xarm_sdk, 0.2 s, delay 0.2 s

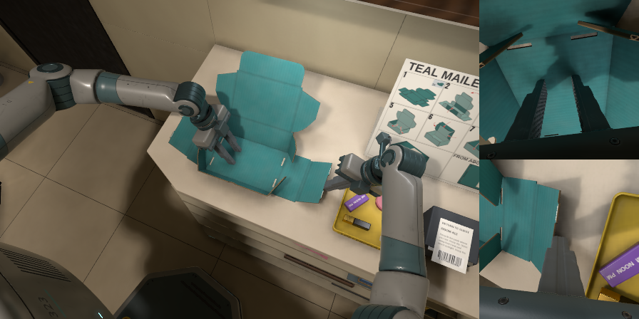R 668 -216 43, -12 45 -89, 22 -86 -46, 0. L 598 75 18, 9 -36 -93, 97 24 0, 36. Base. Camera 282 -291 934, 31 33 -89, 61 -79 -9
right.set_servo_cartesian([667.6, -215.7, 42.6, -152.4, 0.0, 14.4])
right.set_gripper_position(0)
left.set_servo_cartesian([598.4, 75.2, 18.1, -180.0, 21.7, 104.0])
left.set_gripper_position(239)
base.move(0.0, 0.0, 0.0)

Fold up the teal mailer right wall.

right.set_servo_cartesian([661.4, -187.9, 35.0, -127.9, -0.1, 14.5])
right.set_gripper_position(2)
left.set_servo_cartesian([598.5, 74.2, 1.5, -179.9, 21.7, 104.1])
